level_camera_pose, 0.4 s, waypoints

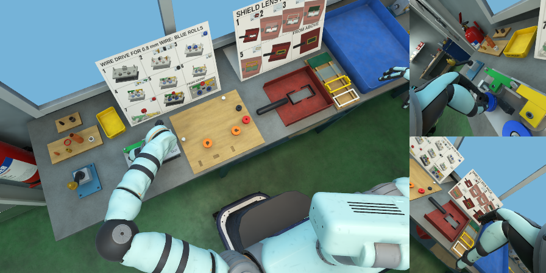R 543 620 334, 0 100 0, -42 0 91, 81, tips 13 -10 103, 18 89 104, 3 89 105. L -224 860 194, 0 100 0, 97 0 25, 8, tips 13 -25 104, 12 -56 105, 6 -36 60. Base. Camera 966, 0 95 31, 100 0 0
R636655334500600500458500591081t500500500i500500500m500500500 L444715299500600500597500525008t500500500i500500500m500500500 B500500500

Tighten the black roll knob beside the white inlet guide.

R636655333500600500458500591081 L444715298501600500582499442000t501485495i502516495m500500495 B500499500
